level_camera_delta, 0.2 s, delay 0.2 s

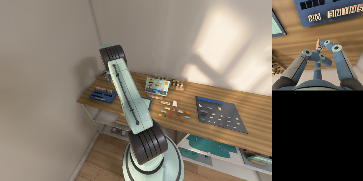R -227 602 722, 2 100 0, -54 1 84, 26, tips 0 28 102, 15 8 150, -16 9 151. Base. Head -73 46. Camera 728, 0 72 70, 100 0 0

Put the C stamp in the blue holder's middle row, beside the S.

R393500456500444500485t500500499i494499498m505499498 E500500
